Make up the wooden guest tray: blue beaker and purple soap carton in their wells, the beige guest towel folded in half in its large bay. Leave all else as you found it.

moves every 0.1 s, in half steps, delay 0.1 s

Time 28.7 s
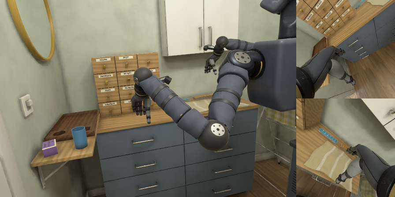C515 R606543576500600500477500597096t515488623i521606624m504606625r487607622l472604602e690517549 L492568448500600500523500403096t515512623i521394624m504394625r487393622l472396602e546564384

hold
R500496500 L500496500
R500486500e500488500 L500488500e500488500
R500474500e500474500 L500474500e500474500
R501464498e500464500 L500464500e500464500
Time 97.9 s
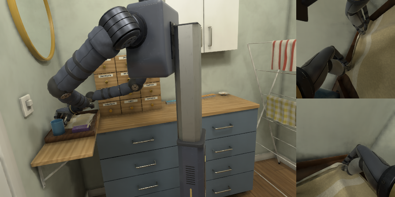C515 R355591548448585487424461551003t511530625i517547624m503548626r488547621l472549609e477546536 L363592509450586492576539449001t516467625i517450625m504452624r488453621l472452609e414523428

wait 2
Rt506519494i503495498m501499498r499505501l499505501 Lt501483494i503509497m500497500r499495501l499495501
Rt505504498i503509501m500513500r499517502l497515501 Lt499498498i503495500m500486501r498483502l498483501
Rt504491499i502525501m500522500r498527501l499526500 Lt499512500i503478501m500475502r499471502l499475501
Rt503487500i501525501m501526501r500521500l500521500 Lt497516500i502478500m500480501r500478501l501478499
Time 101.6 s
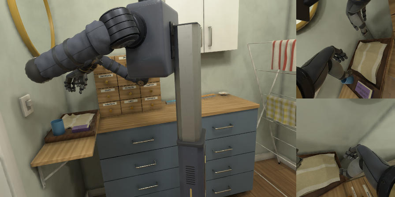C515 R387543548479598494415485550042t515518624i521575625m504576625r487575621l472577609e486541556 L395543509481598498586515450042t515482624i521425626m504425625r488424621l473422610e403505420

done
